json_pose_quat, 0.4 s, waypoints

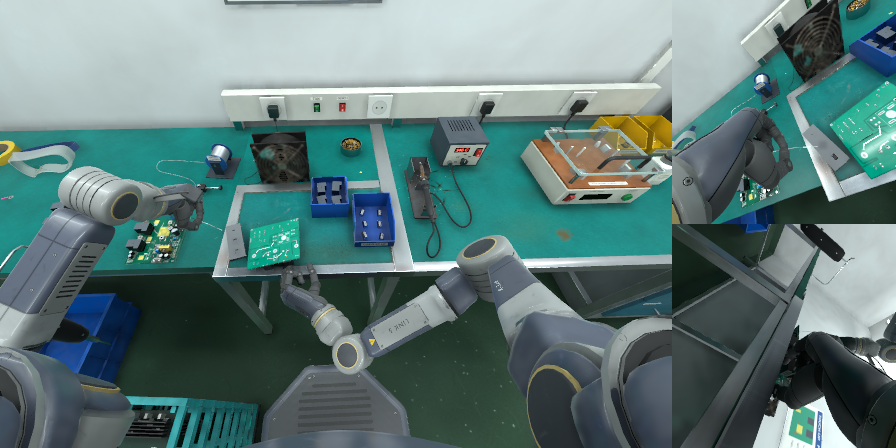R 398 75 11, 99 1 -11, -1 100 0, 20, tips 15 24 124, 15 74 125, 6 44 74, -10 40 66, -22 39 60. L 471 297 119, -3 -5 -100, -100 -6 4, 0, tips 18 -40 107, 19 -50 108, 7 -45 64, -10 -42 57, -22 -41 52. Base. Head -2 54. Camera 106 -2 606, 58 -2 -81, -4 -100 0
{"right": {"position": [0.398, 0.075, 0.011], "rotation": [0.668, -0.003, 0.744, 0.005], "gripper": 0.020, "thumb": [0.015, 0.024, 0.124], "index": [0.015, 0.074, 0.125], "middle": [0.006, 0.044, 0.074], "ring": [-0.010, 0.040, 0.066], "little": [-0.022, 0.039, 0.060]}, "left": {"position": [0.471, 0.297, 0.119], "rotation": [0.029, 0.727, -0.686, 0.004], "gripper": 0.000, "thumb": [0.018, -0.040, 0.107], "index": [0.019, -0.050, 0.108], "middle": [0.007, -0.045, 0.064], "ring": [-0.010, -0.042, 0.057], "little": [-0.022, -0.041, 0.052]}, "base": [0.000, 0.000, 0.000], "head": [-0.040, 0.948]}

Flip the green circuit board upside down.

{"right": {"gripper": 0.022, "thumb": [0.015, 0.023, 0.124], "index": [0.015, 0.075, 0.125], "little": [-0.021, 0.039, 0.060]}, "left": {"thumb": [0.019, -0.045, 0.104], "index": [0.020, -0.046, 0.105], "ring": [-0.011, -0.041, 0.058], "little": [-0.021, -0.041, 0.053]}}
